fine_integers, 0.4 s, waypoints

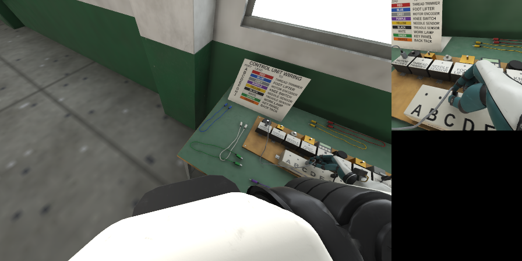R 152 -660 105, 51 42 -75, 68 -73 5, 2, tips 15 33 125, 16 58 125, 6 44 74, -10 40 66, -21 39 60. Base. Head -12 57. Camera 57 -22 762, 53 -11 -84, -21 -98 0
15224,-66026,10517,-25549,-10257,-9918,234,1501,3335,12468,1586,5780,12549,623,4359,7407,-973,4004,6622,-2095,3947,5957,0,0,0,-2154,10018

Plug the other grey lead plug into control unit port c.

15157,-65983,9808,-25548,-10266,-9914,55,1511,3609,12368,1652,5258,12471,611,4379,7370,-976,4004,6621,-2072,3949,5972,-17,0,-1,-2154,10018
